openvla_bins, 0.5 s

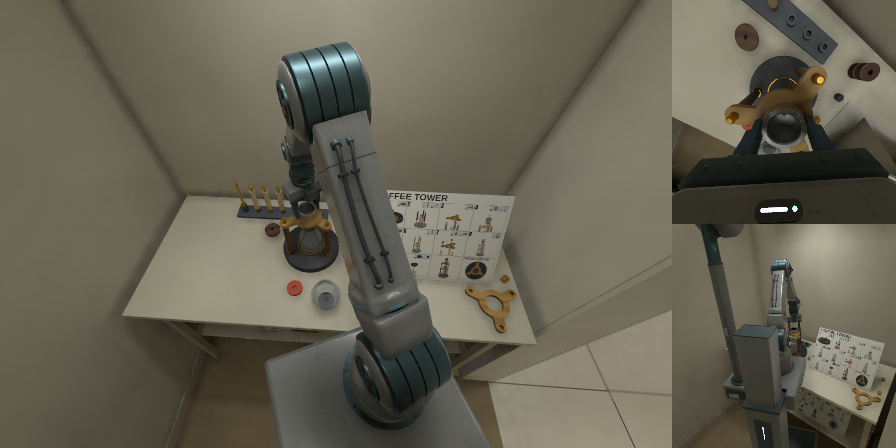R -89 -44 857, 0 62 78, 82 -45 36, 59. Base. Head -19 52. Camera 861, 0 -62 -79

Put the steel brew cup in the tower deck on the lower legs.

128 130 131 128 128 128 113 128 128 128 128 128
